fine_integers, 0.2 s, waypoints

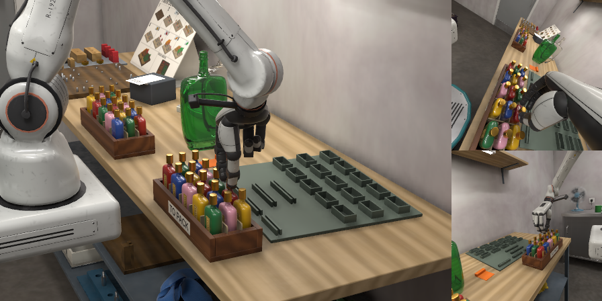R 457 -20 136, -1 0 -100, 31 95 0, 14, tips 21 49 177, 34 85 178, 9 84 178, -14 57 94, -30 55 85. Base. Camera -211 -1328 742, 42 84 -35, 89 -45 0
45691,-1979,13608,-4924,-30956,0,1446,2146,4869,17674,3357,8539,17779,864,8351,17783,-1411,5713,9378,-3030,5540,8473,0,0,0

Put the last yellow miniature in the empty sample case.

45656,-1991,12908,-4933,-30997,9,606,2145,5376,17675,3358,8128,17780,865,7885,17775,-1417,5723,9404,-2994,5535,8507,15,13,0
